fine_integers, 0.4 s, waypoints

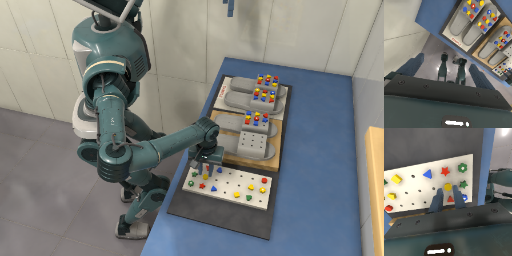R 338 -386 53, 0 0 -100, -95 32 0, 24. L 486 168 383, 0 0 -100, 0 -100 0, 110. Base. Camera 242 -1096 971, 5 71 -70, 100 -9 -1
33785,-38584,5345,18318,-25508,-69,2400,48551,16767,38287,31401,23,-8,11000,0,0,0

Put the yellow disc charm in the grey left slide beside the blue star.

33814,-38554,3501,18245,-25556,-64,2400,48532,16763,38285,31405,21,-3,11000,-1,-3,-1
